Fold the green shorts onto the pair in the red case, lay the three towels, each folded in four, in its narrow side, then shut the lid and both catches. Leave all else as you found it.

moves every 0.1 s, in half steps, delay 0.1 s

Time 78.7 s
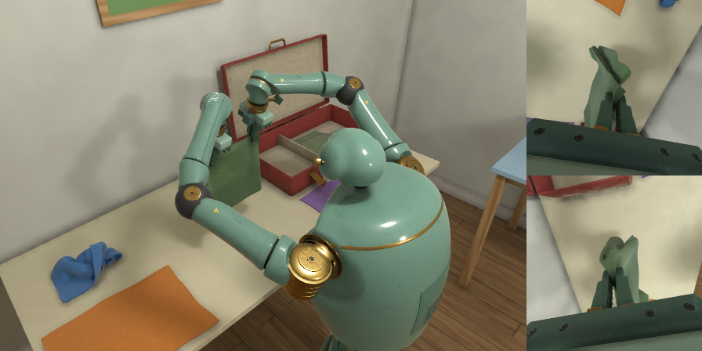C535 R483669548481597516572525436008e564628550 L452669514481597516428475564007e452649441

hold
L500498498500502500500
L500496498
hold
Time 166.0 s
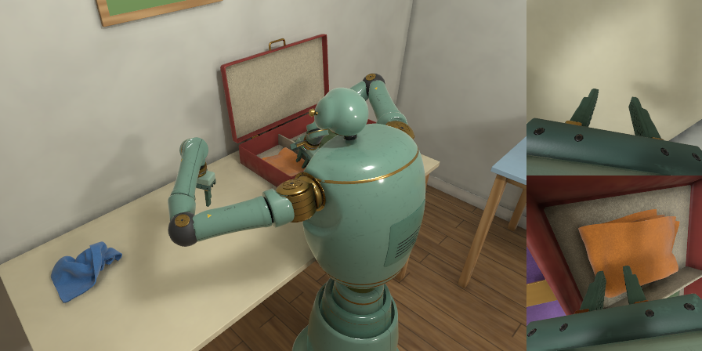C535 R531737611474592530440460569028e603657626 L437715522497600503406496534049e440681451

R502440490492500494500
R492436494491500490509
R482434495487500487500
R472434495485500487508
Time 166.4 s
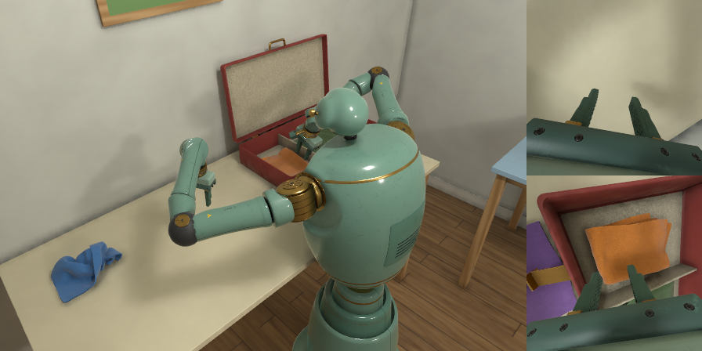C535 R530723609479595524438468571042e605649624 L437715522497600503406496534049e440681451

R466438494485500487500
R460442496487500487506
R456448500487500489500
R456454502488500491504
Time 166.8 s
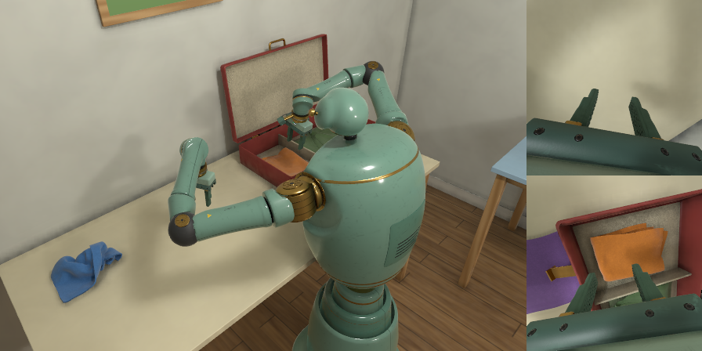C535 R522710608488598513435482574056e599643621 L437715522497600503406496534049e440681451

R458462504490500492500
R470474505
R486490501
R498498500500500500500
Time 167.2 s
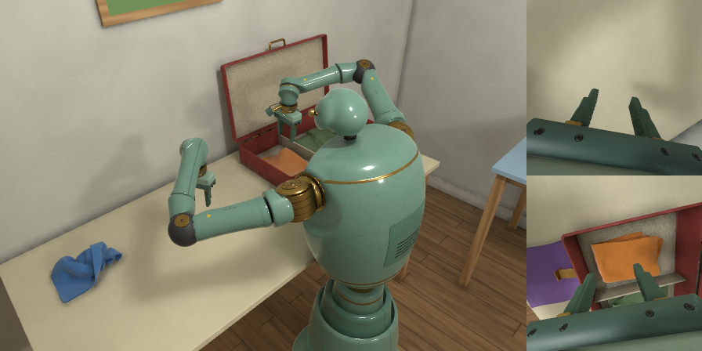C535 R515703609493600508434490575060e590639618 L437715522497600503406496534049e440681451

hold
hold
R500504506500508502500
R499508512500516502500e500500500
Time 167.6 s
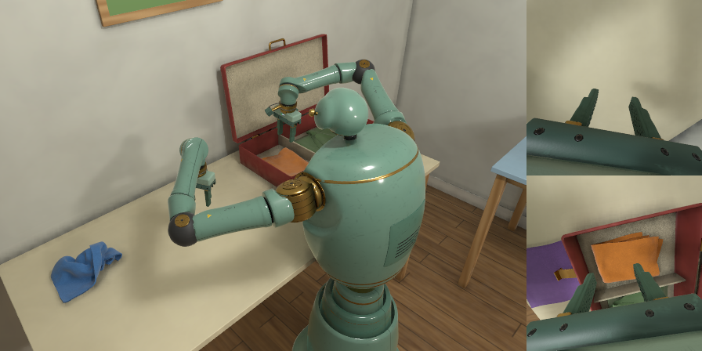C535 R514703609493600507435490575060e589639618 L437715522497600503406496534049e440681451

R497510516498520502500
R495510516498520502500
R497512518500522502500
R497512518500526502500
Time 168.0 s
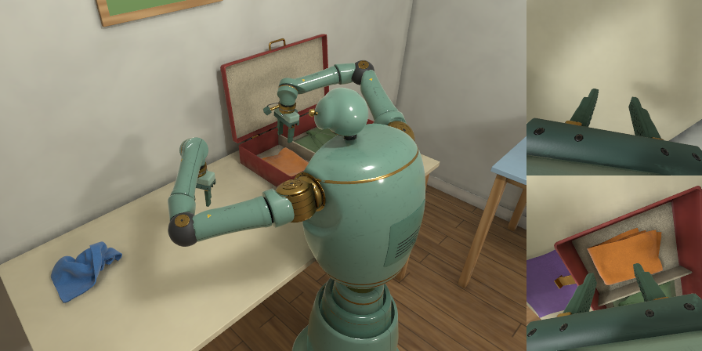C535 R514705612493600507447490584060e589640618 L437715522497600503406496534049e440681451

R495514520498528502500
R495516522498530504497
R495516524500530504500
R495516524500532504500
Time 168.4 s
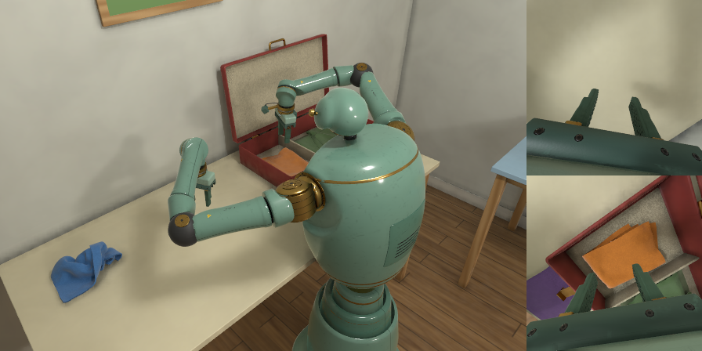C535 R512709617493599507468491594057e588643619 L437715522497600503406496534049e440681451

R495518526498534504500
R495518528498534504500
R495518528498534502500
R495518526498536502497
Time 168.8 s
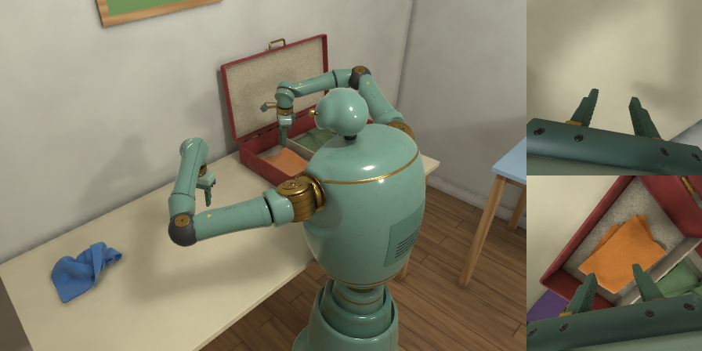C535 R511713623493599507493492599057e587647621 L437715522497600503406496534049e440681451

R495520526500536504500
R493520528500536504500
R493520528498536504500
R493518528498536504500
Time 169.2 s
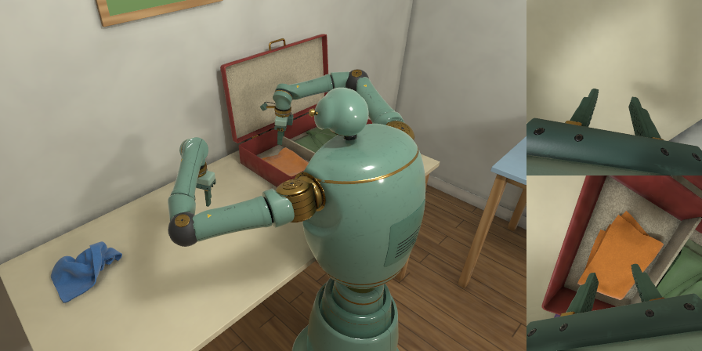C535 R509718629493599508522494597054e585650622 L437715522497600503406496534049e440681451

R495518528500536504500
R495518528500536504500
R495518526498534504500
R495516524498532504497
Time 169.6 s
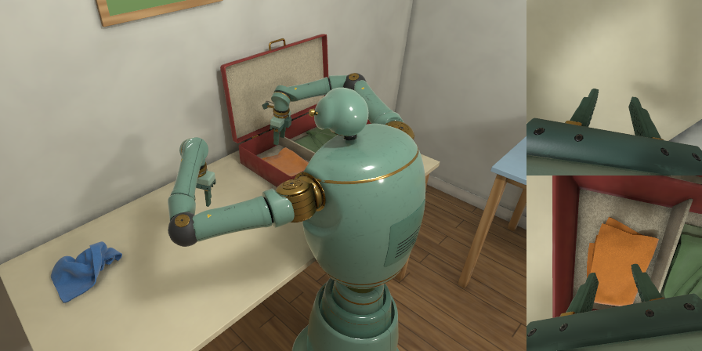C535 R508722635492599508548497588054e583654622 L437715522497600503406496534049e440681451

R495516524500530504497
R495516522500530502500
R495514520500528502500
R497512520500526502500
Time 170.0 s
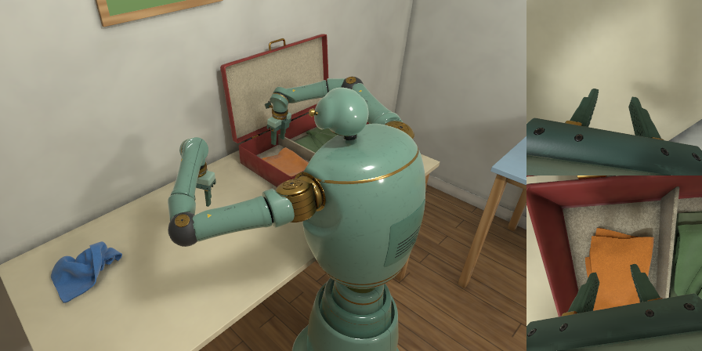C535 R506726640492599509567499574051e581658622 L437715522497600503406496534049e440681451

R497510520500522504500
R497510516498520504500
R497510514498520502500
R497508512500516500500
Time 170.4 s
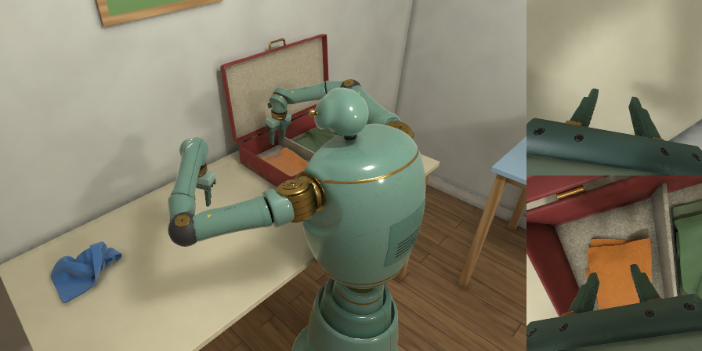C535 R506728645492599508579501561051e580660622 L437715522497600503406496534049e440681451

R498504506500510500500
R500502502
hold
hold
R498508502
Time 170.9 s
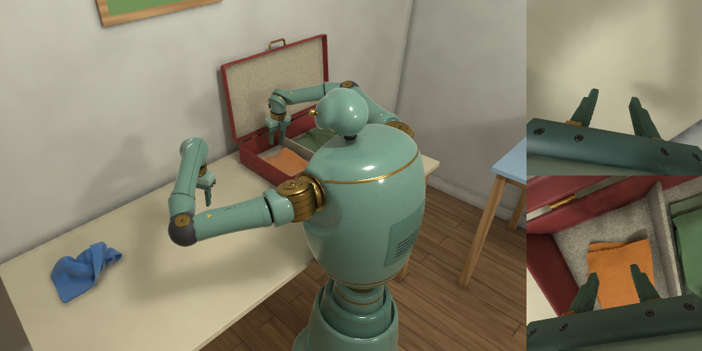C535 R505729646492599509583502556051e578662622 L437715522497600503406496534049e440681451

R496520506498500498497
R494528508496502498500
R492532510496504498500
R492536508496504496500
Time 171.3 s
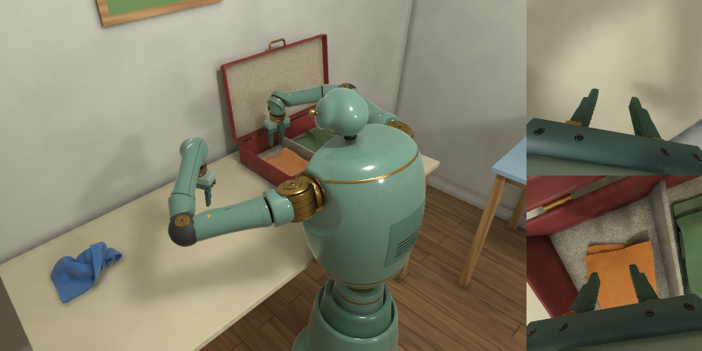C535 R504733647494600507583502555048e576665622 L437715522497600503406496534049e440681451

R494538506496504496500
R498540506498502498500
R500542504498502498497
R500540500
